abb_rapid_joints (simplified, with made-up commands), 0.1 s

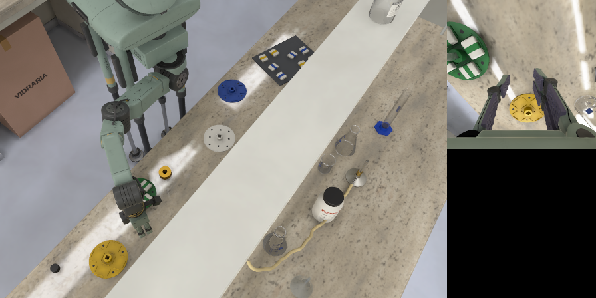R joints 74 107 -84 53 -79 105 -97, 675 -458 980, 0 0 -100, 98 -19 0, 45. Torso joints 597. Base. Camera 1176 -557 2219, -38 35 -86, 65 76 2
MoveAbsJ [73.6,107.5,-84.2,53.5,-79.3,104.9,-97.0], v10, fine, tool0;
g_MoveTo 45.4;
Set_torso [597.4];
Set_base [0.0,0.0,0.0];

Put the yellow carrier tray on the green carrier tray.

MoveAbsJ [73.6,107.4,-84.2,53.3,-79.3,104.8,-97.3], v10, fine, tool0;
Set_base [0.1,-4.9,-0.1];
